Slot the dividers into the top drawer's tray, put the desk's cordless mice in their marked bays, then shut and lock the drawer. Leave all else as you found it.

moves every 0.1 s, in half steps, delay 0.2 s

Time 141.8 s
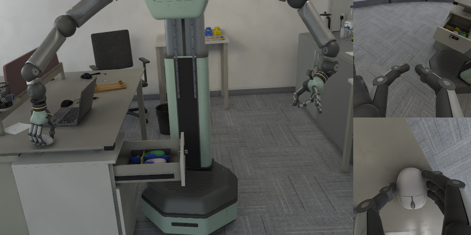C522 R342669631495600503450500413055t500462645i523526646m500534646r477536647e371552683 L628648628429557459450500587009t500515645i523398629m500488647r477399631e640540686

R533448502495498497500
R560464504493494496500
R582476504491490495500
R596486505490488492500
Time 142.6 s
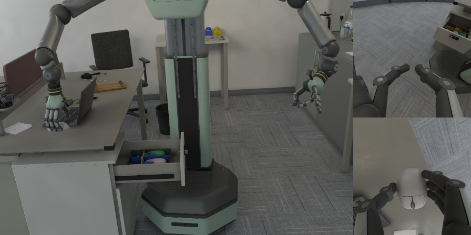C522 R368656632501600493459494409055t500462645i523526646m500534646r477536647e364541699 L628648628429557459450500587009t500515645i523398629m500488647r477399631e640540686

R604492507489488491500e499496511
R602494506488488493500e501500507
R602494506488488493500
R602498506489488491500
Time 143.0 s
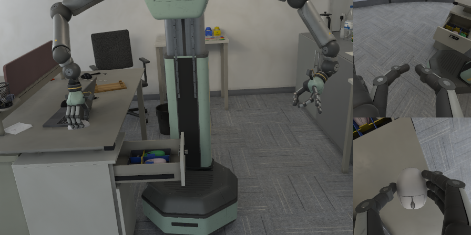C522 R391655633507599485466488407055t500462645i523526646m500534646r477536647e364541702 L628648628429557459450500587009t500515645i523398629m500488647r477399631e640540686

R600502505489488491500
R600506505490490492500
R597512506490490492500
R597520506489488491500
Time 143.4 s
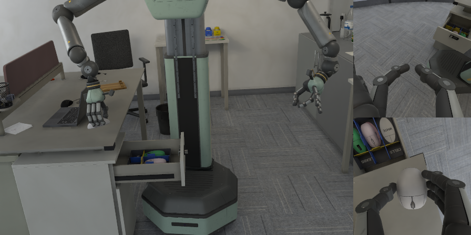C522 R414655634514596477474482405055t500462645i523526646m500534646r477536647e367547704 L628648628429557459450500587009t500515645i523398629m500488647r477399631e640540686

R596526508489488491500
R594532504489488491500
R591538505491488491500
R591542505490490490500
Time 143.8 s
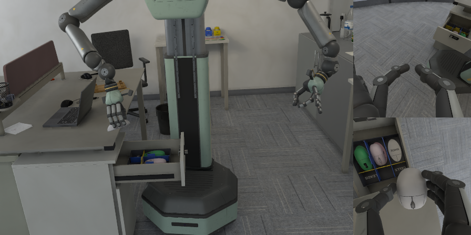C522 R436660635522593472480476405055t500462645i523526646m500534646r477536647e374558705 L628648628429557459450500587009t500515645i523398629m500488647r477399631e640540686

R586546506490490490500e544552499
R571558508491488491500
R557570504491488491500
R540582506491490491500
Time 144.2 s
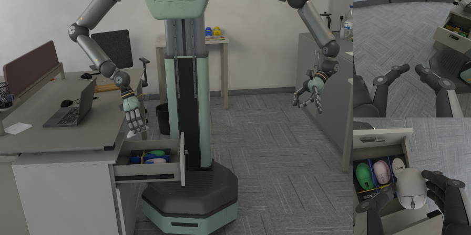C522 R455670635532589468487470405055t500462645i523526646m500534646r477536647e384570705 L628648628429557459450500587009t500515645i523398629m500488647r477399631e640540687

R528590507491490491500
R516586504494494494500
R507578504497498498500
R501556503
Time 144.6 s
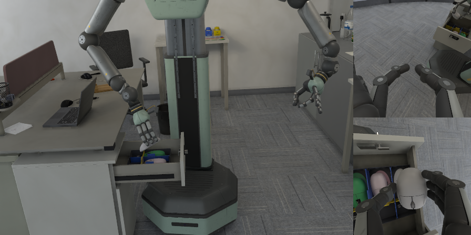C522 R464689636540585465492466406055t500462645i523526646m500534646r477536647e395579703 L628648628429557459450500587009t500515645i523398629m500488647r477399631e640540687

R499536502
R498514499500500500500
hold
hold
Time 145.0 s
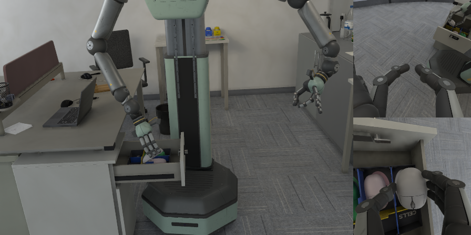C522 R465700636541584465492465407055t500462645i523526646m500534646r477536647e401583701 L628648628429557459450500587009t500515645i523398629m500488647r477399631e640540687

R499498502
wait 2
R497504501
R496510503
R495520502499500497500
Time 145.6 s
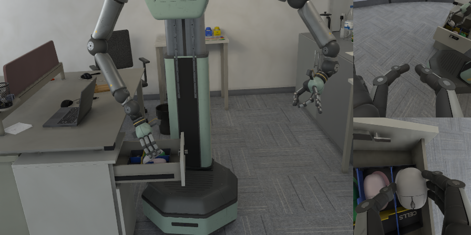C522 R465700636541584465492465407055t500462645i523526646m500534646r477536647e401583701 L628648628429557459450500587009t500515645i523398629m500488647r477399631e640540687

R493530501500500496500
R493534501500500496500
R495534502500500496500
R496530503
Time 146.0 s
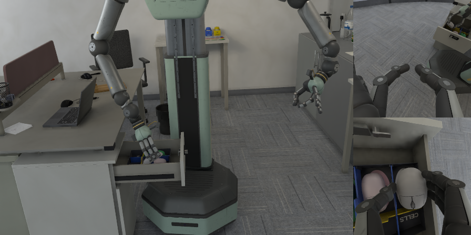C522 R464705636543583465492465407055t500462645i523526646m500534646r477536647e405585699 L628648628429557459450500587009t500515645i523398629m500488647r477399631e640540687

R499524502
R499520502
R497518498
R497512496
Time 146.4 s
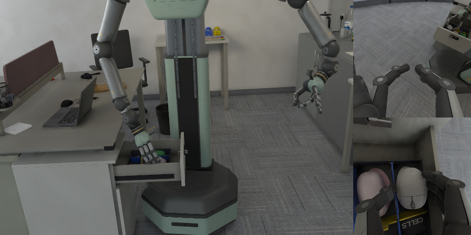C522 R464711637544583465491465407055t500462645i523526646m500534646r477536647e410588696 L628648628429557459450500587009t500515645i523398629m500488647r477399631e640540687

R499508497t500509499i500496500m500496500r500496500
Rt500503500i500499500m500499500r500499500
Rt500499500i500500499m500501500r500501500
Ri500500499
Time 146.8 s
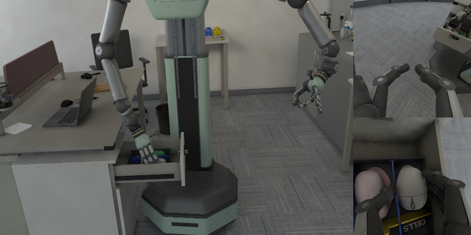C522 R464714637544583465491465407055t500462645i523527647m500534647r477536647e412588695 L628648628429557459450500587009t500515645i523398629m500488647r477399631e640540687

Rt500499500i500501500m500501500r500501500
Rt500499500m500501500r500502500
Rt500496500i500503500m500503500r500504500
Ri500503500m500503500r500505500
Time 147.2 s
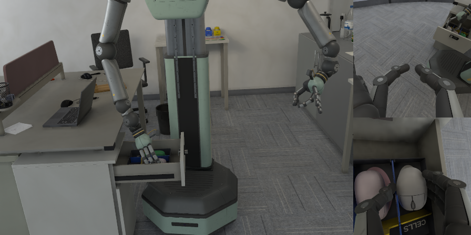C522 R464714637544583465491465407057t500460645i523528646m500535647r477536647e412588695 L628648628429557459450500587009t500515645i523398629m500488647r477399631e640540687

Rt500495500r500506499
Rr500507499
Rt500499500r500507500
R497500498t500502500r500508500
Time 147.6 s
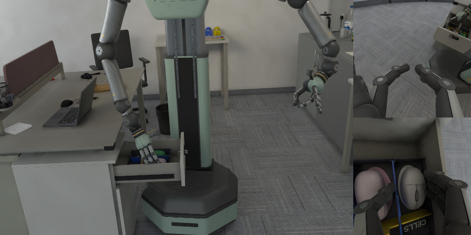C522 R464714637544583465491465407064t500457645i523531647m500538647r477536646e412589695 L628648628429557459450500587009t500515645i523398629m500488647r477399631e640540687

Rt500503500r500508500
R498500499r500508500
Rr500508500
R497498498r500508500
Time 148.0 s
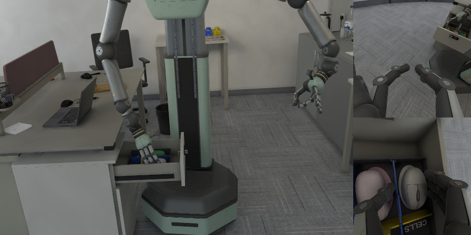C522 R464715638544583465491465407063t500458645i523531647m500538647r477539646e412589695 L628648628429557459450500587009t500515645i523398629m500488647r477399631e640540687

hold
hold
R497490498 L489498503499502502500
R497480501e477490503 L478498506498504503500
R498466503 L460498510498506508500
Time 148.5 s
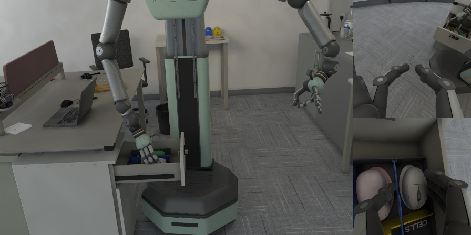C522 R464714638544583465491466407062t500458645i523531647m500538647r477541647e411588696 L627648628428557460451500587009t500515645i523398629m500488647r477399631e640540687

R498452508 L444498515499510511500
R498440512i500502500m500501500r500499500 L423498519497514514500
R498432508i500505500r500495500 L408498522495518518500
R494426499i500508500r500494500 L401498525496518520500
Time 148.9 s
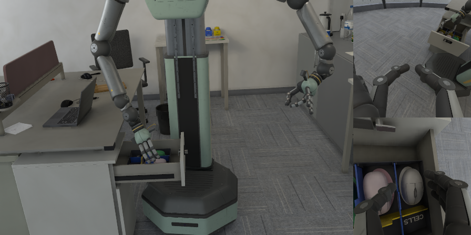C522 R463702639544583465491465407062t500458645i523532647m500538647r477545646e402584701 L613648632420548465459497591009t500515645i523398629m500488647r477399631e640542687

R491422488r500495500 L399498526496518520500
R488416477 L397498525495520522500
R485410473501498498500 L395498524495520522500
R483404468e448456491 L395498524496520520500
